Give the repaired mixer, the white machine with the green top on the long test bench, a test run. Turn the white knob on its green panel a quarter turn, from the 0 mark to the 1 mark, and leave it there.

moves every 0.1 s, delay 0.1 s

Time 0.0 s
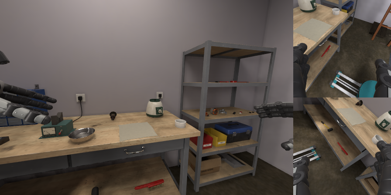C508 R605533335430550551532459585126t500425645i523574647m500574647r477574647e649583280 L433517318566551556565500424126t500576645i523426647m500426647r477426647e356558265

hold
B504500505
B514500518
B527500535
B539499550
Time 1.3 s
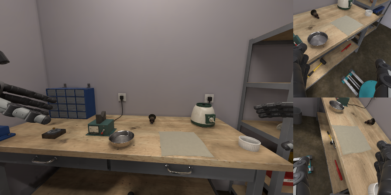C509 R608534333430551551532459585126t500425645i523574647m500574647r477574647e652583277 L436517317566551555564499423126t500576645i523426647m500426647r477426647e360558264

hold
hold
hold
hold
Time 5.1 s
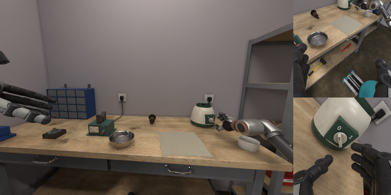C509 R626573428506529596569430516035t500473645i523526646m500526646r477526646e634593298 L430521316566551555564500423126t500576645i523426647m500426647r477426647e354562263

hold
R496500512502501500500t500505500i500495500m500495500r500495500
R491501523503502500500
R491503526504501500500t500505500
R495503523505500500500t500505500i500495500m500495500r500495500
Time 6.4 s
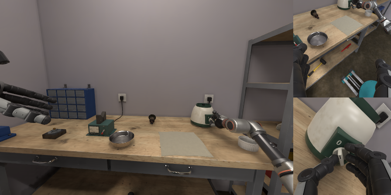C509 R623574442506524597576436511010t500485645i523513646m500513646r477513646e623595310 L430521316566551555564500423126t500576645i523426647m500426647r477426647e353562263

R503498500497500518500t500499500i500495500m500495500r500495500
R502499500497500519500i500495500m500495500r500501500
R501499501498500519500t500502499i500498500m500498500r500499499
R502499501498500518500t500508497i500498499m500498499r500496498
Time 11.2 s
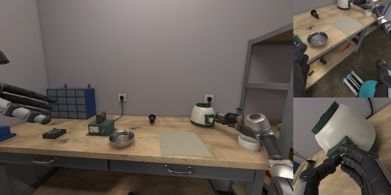C509 R628568440467521592575564512000t500491642i523502645m500506646r477502646e616590318 L430521316566551555564500423126t500576645i523426647m500426647r477426647e353562263

Rt500500501i500502501m500497499r500502501
Rt500496502i500505502m500499500r500505502
Ri500505502r500505502
hold
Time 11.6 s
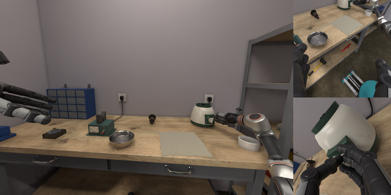C509 R628568440467521592575564512000t500493642i523500644m500507647r477500645e616590318 L430521316566551555564500423126t500576645i523426647m500426647r477426647e353562263

Rt500502499i500500501m500497499r500500501
Rt500508497i500496499m500494498r500496499
Rt500512494i500494497m500492496r500494497
Rt500508496i500496498m500494497r500496498
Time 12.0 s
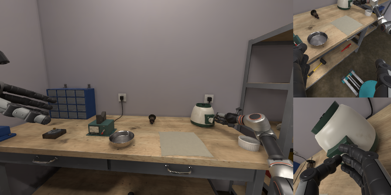C509 R628568440467521592575564512000t500492642i523502646m500506647r477502646e616590318 L430521316566551555564500423126t500576645i523426647m500426647r477426647e353562263

Rt500499500i500502500m500497498r500502500
Rt500495502i500505502m500498499r500505502
Rm500498500
hold
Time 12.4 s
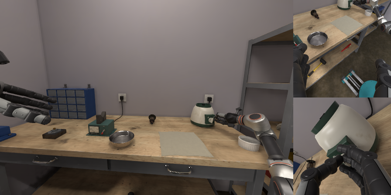C509 R628568440467521592575564512000t500493642i523500644m500507647r477501644e616590318 L430521316566551555564500423126t500576645i523426647m500426647r477426647e353562263

Rt500502499i500499500m500497499r500499500
Rt500508496i500496498m500494497r500496498
Rt500512494i500494497m500492496r500494497
Rt500510495i500495498r500495498
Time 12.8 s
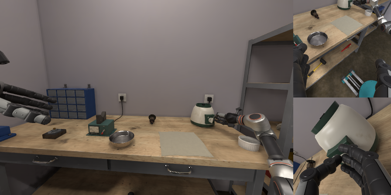C509 R628568440467521592575564512000t500492642i523502645m500506647r477502645e616590318 L430521316566551555564500423126t500576645i523426647m500426647r477426647e353562263

Rt500503500i500501501m500496499r500501501
Rt500496502i500505503m500498500r500505503
Rt500495502m500498500
Rm500498499
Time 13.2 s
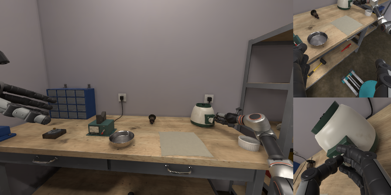C509 R628568440467521592575564512000t500494642i523499645m500507647r477500644e616590318 L430521316566551555564500423126t500576645i523426647m500426647r477426647e353562263

Rt500499500i500501500m500498499r500501500
Rt500506497i500497498m500495497r500497498
Rt500512494i500494497m500492496r500494497
Rt500512494
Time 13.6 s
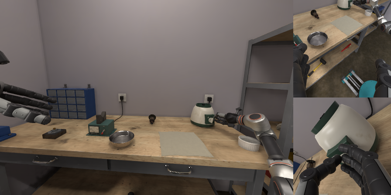C509 R628568440467521592575564512000t500491643i523502646m500506647r477502645e616590318 L430521316566551555564500423126t500576645i523426647m500426647r477426647e353562263

Rt500504499i500499500m500496499r500499500
Rt500496502i500505502m500499500r500505502
hold
hold
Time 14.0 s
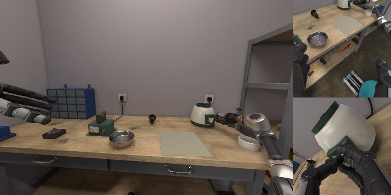C509 R628568440467521592575564512000t500494642i523499644m500507647r477499644e616590318 L430521316566551555564500423126t500576645i523426647m500426647r477426647e353562263

Rt500501499i500501500m500496498r500501500
Rt500508496i500496498m500493497r500496498
Rt500512494i500494497m500491496r500494497
Rt500508497i500496499m500494498r500496499
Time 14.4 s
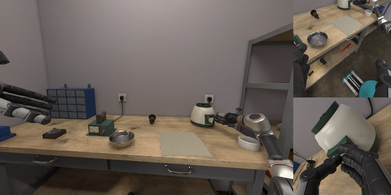C509 R628568440467521592575564512000t500492642i523502645m500506647r477502645e616590318 L430521316566551555564500423126t500576645i523426647m500426647r477426647e353562263

Rt500500501i500502501m500497499r500502501
Rt500495502i500505503m500498500r500505503
Rm500498499
Ri500503501
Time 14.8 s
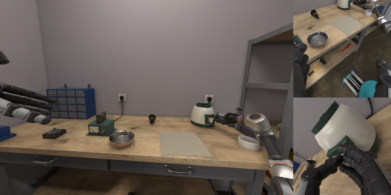C509 R628568440467521592575564512000t500493642i523500645m500507647r477501645e616590318 L430521316566551555564500423126t500576645i523426647m500426647r477426647e353562263

Rt500502499i500500499m500497499r500499500
Rt500508496i500496498m500494497r500496498
Rt500513494i500494497m500492496r500494497
Rt500508496i500496499m500494497r500497498
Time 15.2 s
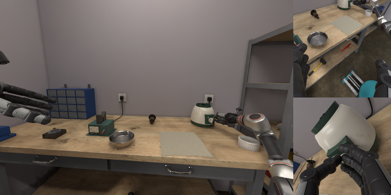C509 R628568440467521592575564512000t500492642i523502645m500506647r477502646e616590318 L430521316566551555564500423126t500576645i523426647m500426647r477426647e353562263

Rt500501500i500502501m500497499r500502501
Rt500496502i500505502m500498500r500505502
Rt500496502
Rt500497501
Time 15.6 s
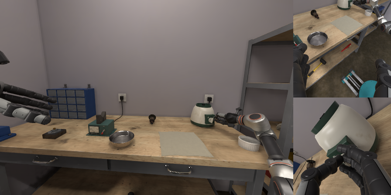C509 R628568440467521592575564512000t500493642i523500645m500507647r477501645e616590318 L430521316566551555564500423126t500576645i523426647m500426647r477426647e353562263

Rt500501499i500499500m500497498r500499500
Rt500508496i500496498m500494497r500496498
Rt500512494i500494497m500492496r500494497
Rt500508496i500497498m500494497r500497498
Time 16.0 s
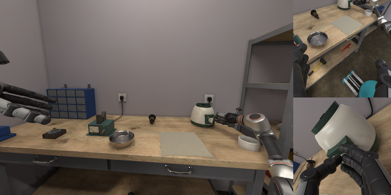C509 R628568440467521592575564512000t500492642i523501645m500506647r477502645e616590318 L430521316566551555564500423126t500576645i523426647m500426647r477426647e353562263

Rt500500501i500502501m500497499r500502501
Rt500496502i500505503m500498500r500505503
Rt500496502m500498500
hold
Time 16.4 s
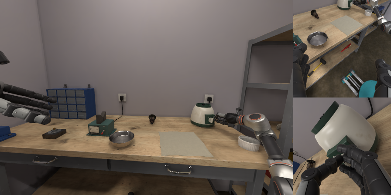C509 R628568440467521592575564512000t500493642i523500645m500507647r477501645e616590318 L430521316566551555564500423126t500576645i523426647m500426647r477426647e353562263

Rt500502499i500499500m500497499r500500499
Rt500508496i500496498m500494497r500496498
Rt500512494i500494497m500491496r500494497
Rt500508496i500497498m500493497r500496499
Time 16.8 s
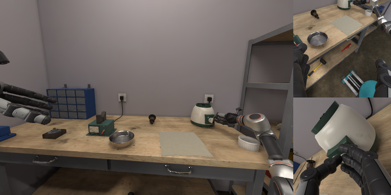C509 R628568440467521592575564512000t500492642i523502646m500506647r477502645e616590318 L430521316566551555564500423126t500576645i523426647m500426647r477426647e353562263

Rt500499500i500502501m500497499r500502501
Rt500496501i500505502m500498499r500505502
Rt500496501m500498499
hold
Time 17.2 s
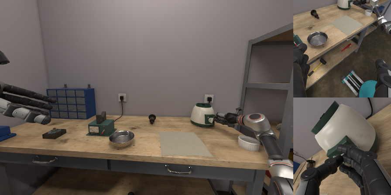C509 R628568440467521592575564512000t500493642i523500645m500507648r477501645e616590318 L430521316566551555564500423126t500576645i523426647m500426647r477426647e353562263

Rt500502500i500499500m500497499r500499500
Rt500508496i500496498m500494497r500496498
Rt500512494i500494497m500492496r500494497
Rt500508496i500497498m500493497r500497498
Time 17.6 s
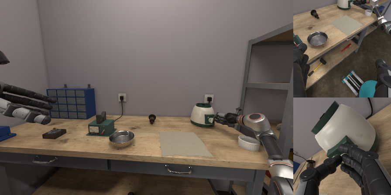C509 R628568440467521592575564512000t500492642i523501645m500506647r477502645e616590318 L430521316566551555564500423126t500576645i523426647m500426647r477426647e353562263

Rt500500501i500502501m500497499r500502501
Rt500495503i500505503m500498500r500505503
Rt500496502
Rm500498499
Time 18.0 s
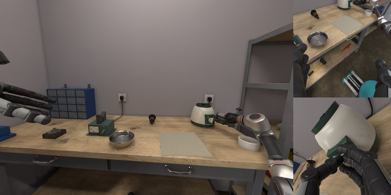C509 R628568440467521592575564512000t500493642i523500645m500507647r477501645e616590318 L430521316566551555564500423126t500576645i523426647m500426647r477426647e353562263

Rt500502499i500499500m500497499r500500499
Rt500508496i500496498m500494497r500496498
Rt500512494i500494497m500492496r500494497
Rt500508496i500497498m500493497r500496499
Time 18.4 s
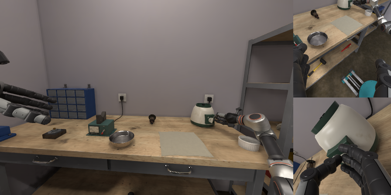C509 R628568440467521592575564512000t500492642i523502646m500506647r477502645e616590318 L430521316566551555564500423126t500576645i523426647m500426647r477426647e353562263

Rt500499500i500502501m500497499r500502501
Rt500495502i500505502m500498499r500505502e505498497
Re511495492
Rm500498499e513493490
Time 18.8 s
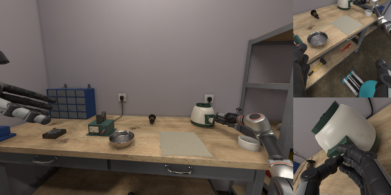C509 R628568440467521592575564512000t500493642i523500645m500507647r477500645e617590317 L430521316566551555564500423126t500576645i523426647m500426647r477426647e353562263

Rt500503499i500499500m500496499r500499500e512492492
Rt500509496i500495498m500493497r500496498e511492492
Rt500512494i500494497m500492496r500494497e510492492
Rt500507497i500497499m500494498r500497499e510490494
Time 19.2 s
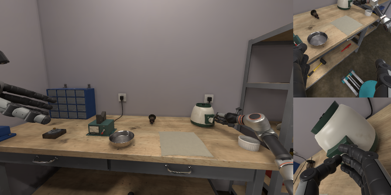C509 R628567440467522592576564512000t500492642i523501645m500506647r477502645e622586314 L430521316566551555564500423126t500576645i523426647m500426647r477426647e353562263

Rt500499500i500503501m500498499r500503501e509491493
Rt500496502i500505503m500498500r500505503e509490493
Ri500505502m500498499e509489493
Rr500502501e508489494
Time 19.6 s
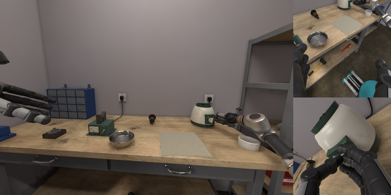C509 R628568440467521592575564512000t500493642i523500645m500507647r477501645e626582310 L430521316566551555564500423126t500576645i523426647m500426647r477426647e353562263

Rt500503498i500499499m500496498r500499499e506491495
Rt500509496i500495498m500493497r500495498e505492495
Rt500512494i500494497m500491496r500494497e505491494
Rt500506497i500497499m500494498r500498499
